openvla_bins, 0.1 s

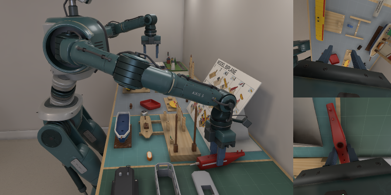R 235 205 814, 0 94 35, 27 34 -90, 32. L 27 -247 1445, 2 94 35, 100 -4 4, 58. Base. Camera 500, -2 -94 -34

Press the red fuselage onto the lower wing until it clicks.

128 117 124 128 128 128 64 128 128 128 128 128 128 135 128 128 128
